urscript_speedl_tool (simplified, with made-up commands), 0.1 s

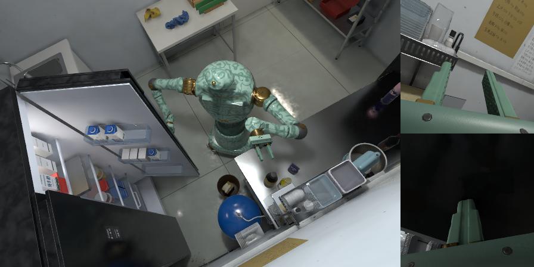R -504 1610 628, 4 -18 -98, -44 88 -18, 0. L 140 1162 334, 23 -18 -96, -95 -25 -18, 44. Base. Camera 2518, -15 91 38, 99 16 0

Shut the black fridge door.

right: speedl(in_tool([0.014, 0.008, 0.221, -0.20, -0.04, 0.16]), a=5)
right: rq_move(254)
left: speedl(in_tool([0.000, 0.000, 0.000, 0.00, 0.00, 0.00]), a=5)
left: rq_move(153)
set_base([0.000, 0.000, 0.00])
